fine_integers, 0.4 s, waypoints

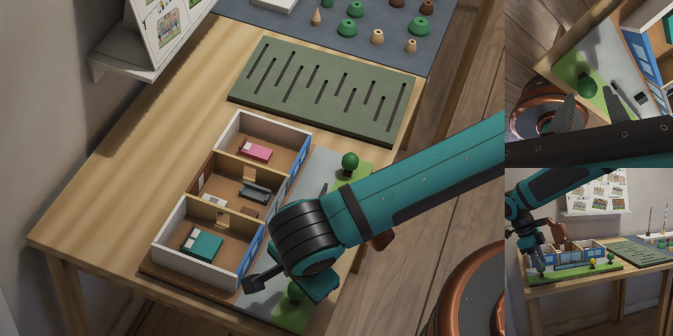R 632 179 839, -5 -29 -95, 72 -67 17, 44. Camera 702 810 1830, 2 -66 -75, -99 -9 5
63184,17850,83938,26541,11166,-2418,4409

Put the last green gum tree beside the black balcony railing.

59888,11004,88566,27630,10516,-1902,8009
